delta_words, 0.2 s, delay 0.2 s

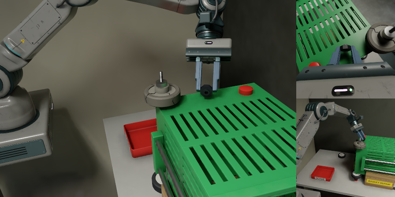R 122 320 646, -15 74 -65, -98 0 22, 29. Base. Camera 691, -3 47 88, 100 7 0

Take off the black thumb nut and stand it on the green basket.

R left 2 up 6 near 5 tipaway 18 tipright 4 close 28 B500500500
